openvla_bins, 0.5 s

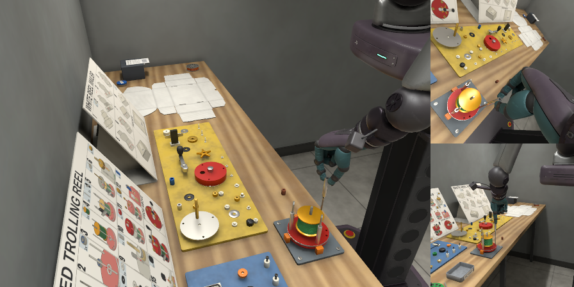R 244 73 733, 2 84 55, -61 -42 67, 0, tips 15 37 124, 16 57 126, 6 44 67, -9 41 60, -21 40 54. Base. Camera 614, -3 -85 -53

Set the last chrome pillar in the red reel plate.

129 155 145 128 128 128 0 128 128 128 128 128 128 128 128 128 128 128 128 128 128 128 128 128 128
